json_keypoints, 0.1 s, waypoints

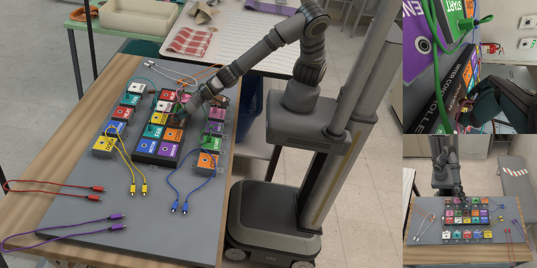R 504 255 73, 65 -19 -74, 32 95 4, 22, tips 14 13 104, 13 60 105, 5 36 62. Base. Camera 345 1189 780, 6 -77 -63, -98 -15 9
{"arm": {"points": [425.9, 276.8, 162.1, 496.9, 234.7, 72.6, 510.2, 274.4, 74.2], "thumb": [13.8, 13.4, 103.9], "index": [13.1, 59.7, 104.9], "middle": [5.4, 36.2, 62.3]}, "base": [0.0, 0.0, 0.000]}

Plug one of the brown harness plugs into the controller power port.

{"arm": {"points": [428.5, 281.5, 176.9, 499.6, 239.5, 87.9, 511.2, 274.1, 88.3], "thumb": [12.6, 19.5, 104.1], "index": [13.1, 59.6, 104.9], "middle": [5.4, 36.3, 62.6]}, "base": [0.1, -0.6, 0.000]}
